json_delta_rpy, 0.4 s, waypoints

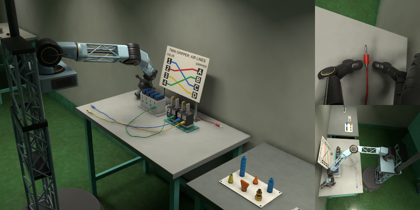R 849 371 18, 1 55 -84, 94 27 19, 23, tips 0 -24 158, 30 124 157, 0 22 160, -30 124 157. Base. Camera -448 -1943 1116, 48 77 -41, 85 -53 0

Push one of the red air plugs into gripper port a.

{"arm": {"position": {"x": 0.0, "y": 0.4, "z": -1.5}, "rotation": {"roll": 0.0, "pitch": 0.1, "yaw": -1.5}, "thumb": {"thumb_x": 0.0, "thumb_y": 0.2, "thumb_z": 0.0}, "index": {"index_x": 0.0, "index_y": 0.0, "index_z": 0.2}, "middle": {"middle_x": 0.0, "middle_y": 0.1, "middle_z": -0.1}, "ring": {"ring_x": 0.0, "ring_y": 0.1, "ring_z": -0.1}}}
